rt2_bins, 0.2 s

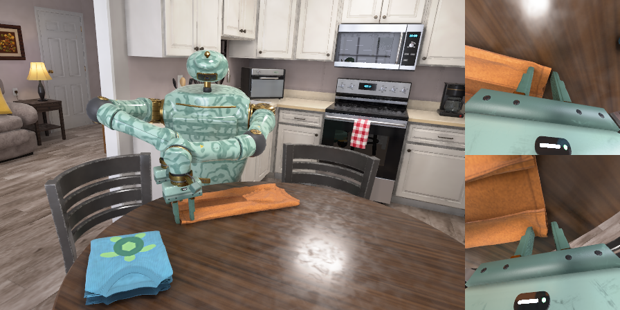R 457 -54 930, -3 6 -100, 47 -88 -7, 35. L 583 13 931, -4 6 -100, 47 -88 -7, 35. Base. Camera 1446 217 1419, -95 -7 -30, -8 100 4

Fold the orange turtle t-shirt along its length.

0 128 128 128 128 128 128 173 128 128 128 128 128 128 174 128 128 128
